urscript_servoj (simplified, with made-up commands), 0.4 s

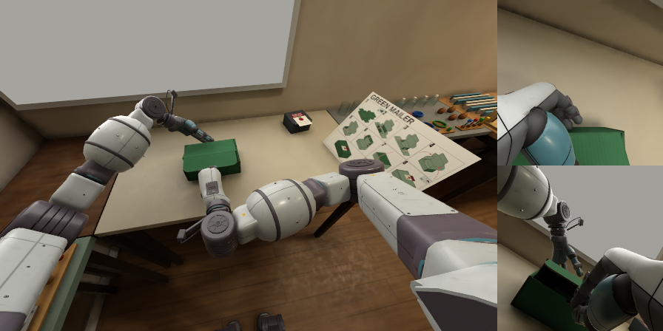R joints 74 28 -97 133 -27 -104 89, 543 60 113, 64 3 -77, 77 2 64, 0, tips 21 52 152, 31 67 155, 6 63 154. L joints 71 31 -45 78 83 -78 65, 784 68 105, -44 -78 -45, -70 -3 72, 80, tips 21 -8 153, 30 -108 155, 6 -109 155. Torso joints 503. Base. Head -10 50. Camera 176 -13 617, 63 -11 -77, -17 -98 0
right: servoj([1.2893, 0.4852, -1.6946, 2.3136, -0.4662, -1.8117, 1.5534])
right: rq_move(255)
right: set_thumb([0.021, 0.052, 0.152])
right: set_index([0.031, 0.067, 0.155])
right: set_middle([0.006, 0.063, 0.154])
left: servoj([1.2309, 0.5491, -0.7862, 1.3593, 1.4473, -1.3688, 1.1416])
left: rq_move(83)
left: set_thumb([0.021, -0.008, 0.153])
left: set_index([0.030, -0.108, 0.155])
left: set_middle([0.006, -0.109, 0.155])
set_torso([0.503])
set_base([0.000, 0.000, 0.0000])
set_head([-0.1742, 0.8744])

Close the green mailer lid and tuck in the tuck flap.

right: servoj([1.3245, 0.4698, -1.6266, 2.3689, -0.3737, -1.8680, 1.4968])
right: rq_move(254)
right: set_index([0.031, 0.066, 0.155])
left: servoj([1.2288, 0.5487, -0.7869, 1.3583, 1.4478, -1.3687, 1.1419])
left: rq_move(84)
left: set_thumb([0.022, -0.008, 0.153])
left: set_middle([0.005, -0.107, 0.155])
set_torso([0.504])
set_base([0.000, 0.000, -0.0001])
